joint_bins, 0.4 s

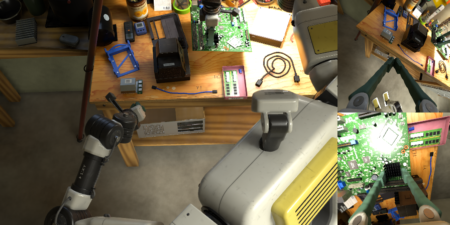R joints 128 38 -107 69 -85 12 75, 657 -408 1036, 1 0 -100, -72 69 -1, 45. L joints 94 32 -59 115 -71 -28 -46, 605 47 1082, 47 -53 -71, -44 -83 33, 0. Torso joints 478. Camera -35 404 2258, 40 -31 -86, -70 -71 -7

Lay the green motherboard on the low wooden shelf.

119 126 127 122 132 129 125 73 117 126 132 122 128 127 121 1 139
